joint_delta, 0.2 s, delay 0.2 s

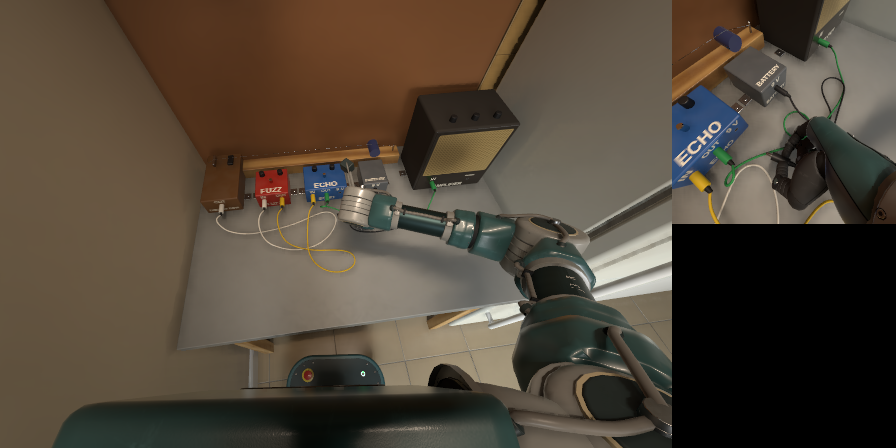R joints 52 35 -82 105 29 -82 153, 520 -43 43, 27 49 -83, 36 -85 -39, 1, tips 19 35 106, 19 56 108, 7 45 62, -10 43 56, -22 42 51. Torso joints 723. Base. Head -1 59. Camera 121 -4 669, 51 -1 -86, -2 -100 0

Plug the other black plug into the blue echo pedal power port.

R458412578394476442576499t500505497i501495497m500500500r500500500l500500500 B500500500
